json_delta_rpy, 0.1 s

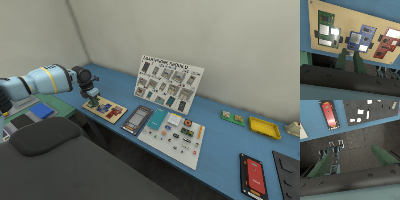R 335 -384 1141, 0 0 -100, 0 -100 0, 110. L 423 585 888, 0 0 -100, -1 -100 0, 20. Base. Head 29 43. Camera 155 39 1379, 64 35 -68, 48 -88 0

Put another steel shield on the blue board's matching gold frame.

{"left": {"position": {"x": -0.2, "y": -0.7, "z": -3.5}, "grip": 0.14}}
